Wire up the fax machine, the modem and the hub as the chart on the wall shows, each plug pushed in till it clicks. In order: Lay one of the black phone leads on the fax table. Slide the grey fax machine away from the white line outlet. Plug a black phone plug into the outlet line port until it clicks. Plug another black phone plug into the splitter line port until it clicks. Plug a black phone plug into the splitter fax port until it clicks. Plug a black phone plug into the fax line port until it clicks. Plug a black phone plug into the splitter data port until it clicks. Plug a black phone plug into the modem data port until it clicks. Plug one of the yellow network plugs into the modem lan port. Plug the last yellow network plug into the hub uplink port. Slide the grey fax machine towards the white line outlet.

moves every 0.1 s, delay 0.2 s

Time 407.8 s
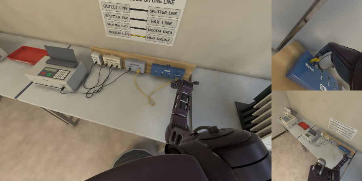C555 R574645380510515598496599486000t510531604i515548606m505538553r491536547l482535543e544618279 E481555

Rt502490500i498511500m500500505r500499503l500499505
Rt500494500i498506500m500500505r500500502
Rt500498500m500500504r500500502
Ri500499500m500501505l500500501
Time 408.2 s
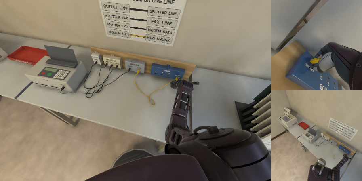C555 R574644380510515598496599486014t513521604i513558605m505536559r492534552l482533549e544618280 E481555

R500500498m500501505r500500502
R501500494m500502504
R503500487m500502504
R506500480r500499501
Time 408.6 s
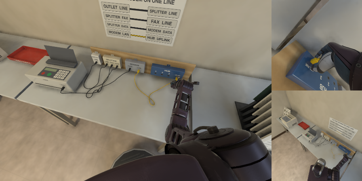C555 R574644380510515598496599485015t513520604i513559605m505535563r492535554l482533550e544618279 E481555

R508497472501499499500m499500500
R509492464501497498500m500500498
R509481460503493496500m500500497e515507460
R506466459504489494500e523504457
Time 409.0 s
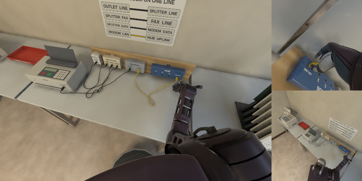C555 R576644373510515598496599486015t513520604i513558605m505537566r492534555l482533550e544620273 E481555

R502455463506485492500
R499452469506482491500m500499499
R497454475507480490500e540491469
R496456479507480490500e548485471
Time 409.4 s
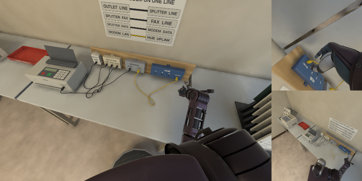C555 R578634359499510599504599490015t513520604i513558605m505537563r492534556l482533550e551622258 E481555

R495456480507480490500e547482474
R495456481507480490500e541481480
R494456482507480490500e537480484
R494455483507480490500e545472483
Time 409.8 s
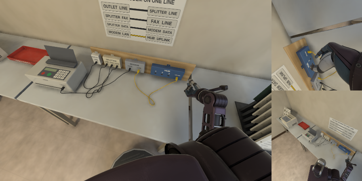C555 R576617350475504597518598501015t513520604i513558605m505536562r492534556l482533550e566618247 E481555

R494457484506482491500e542470486
R494462486505484493500e537471489
R495471490504488495500e527476492
R496482494503491496500e520481493
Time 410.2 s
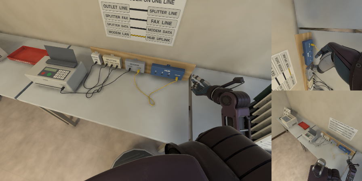C555 R573599342451501587529594516015t513520604i513558605m505536562r492534556l482533550e581608241 E481555

R498490498502495497500e513487495
hold
R499499500
hold
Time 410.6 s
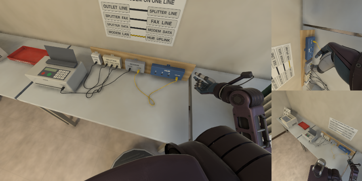C555 R572592340442501581532592522015t513520604i513558605m505536562r492534556l482533550e589601239 E481555

hold
B500501500
B502503501
B505507501
B508511502
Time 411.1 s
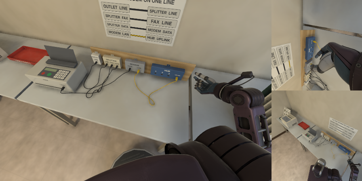C555 R572592339442501581532592522015t513520604i513558605m505536562r492534556l482533550e590601238 E481555

B511514503
B513518504
B516522504
B518525504
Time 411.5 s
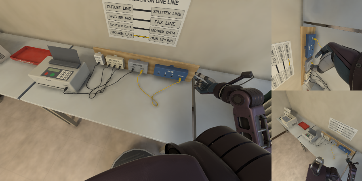C555 R572592340442500581532592522015t513520604i513558605m505536562r492534556l482533550e590601238 E481555

B521528505
B523532506
B525535507
B528538507
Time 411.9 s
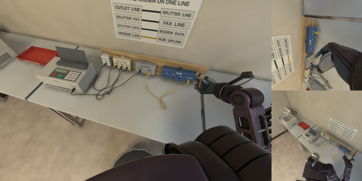C555 R572592340442500581532592522015t513520604i513558605m505536562r492534556l482533550e589601239 E481555

B530541507
B532544508
B534546509
B536549509
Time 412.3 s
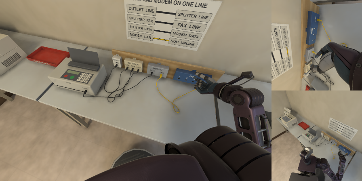C555 R572592339442501581532592522015t513520604i513558605m505536562r492534556l482533550e592601237 E481555

B537552510
B539555510
B541556511
B541557511
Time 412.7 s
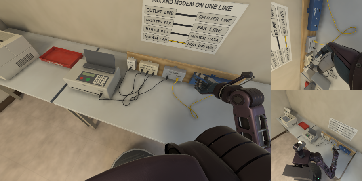C555 R572592339442500581532592522015t513520604i513558605m505536562r492534556l482533550e589601238 E481555

B543560511
B544561511
B545562511
B546564512
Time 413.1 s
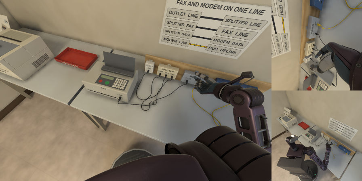C555 R572592339442500581532592522015t513520604i513558605m505536562r492534556l482533550e593601237 E481555

B546565512
B546564512
B547565512
B547565512
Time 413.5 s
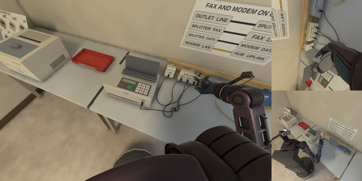C555 R572592339442501581532592522015t513520604i513558605m505536562r492534556l482533550e594601236 E481555

B547565512
B547565512
B546564512
B545563512
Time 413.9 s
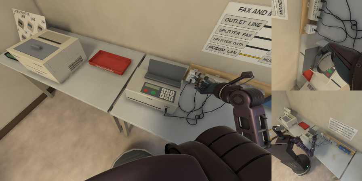C555 R572592339442501581532592522015t513520604i513558605m505536562r492534556l482533550e594601237 E481555

B545563512
B544561511
B543559511
B542557511
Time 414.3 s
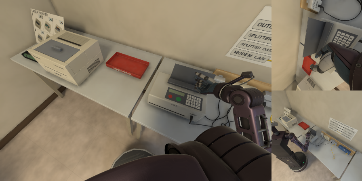C555 R572592339442501581532592522015t513520604i513558605m505536562r492534556l482533550e590601238 E481555

B541557511
B539554510
B538553510
B536549509
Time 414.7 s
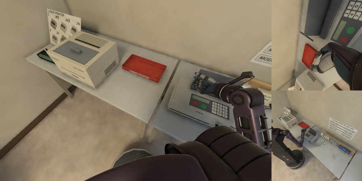C555 R572592339442501581532592522015t513520604i513558605m505536562r492534556l482533550e593601237 E481555

B535548509
B532545508
B530542508
B528539507
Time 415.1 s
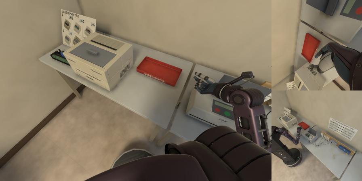C555 R572592339442501581532592522015t513520604i513558605m505536562r492534556l482533550e590601238 E481555

B526535507
B524533506
B522529505
B519526505
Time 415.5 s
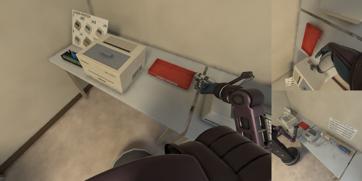C555 R572592340442501581532592522015t513520604i513558605m505536562r492534556l482533550e592601237 E481555

B516522504
B513519504
B511515503
B508511502
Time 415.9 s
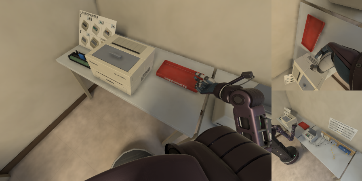C555 R572592339442501581532592522015t513520604i513558605m505536562r492534556l482533550e590601238 E481555

B506508501
hold
hold
hold
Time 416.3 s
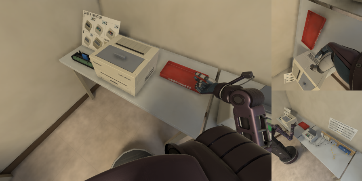C555 R572592340442501581532592522015t513520604i513558605m505536562r492534556l482533550e590601238 E481555

hold
hold
hold
E491498
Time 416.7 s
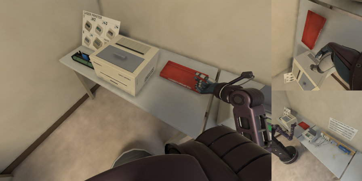C555 R572592340442500581532592522015t513520604i513558605m505536562r492534556l482533550e590601238 E481555

E468492
E435483
E401473
E374466
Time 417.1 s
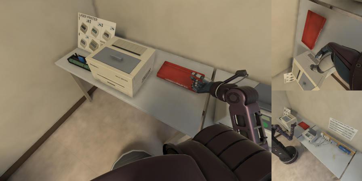C554 R565592344437501577530592524015t513520604i513558605m505536562r492534556l482533550e589601244 E478554

E357461
E354460
E364463
E388470
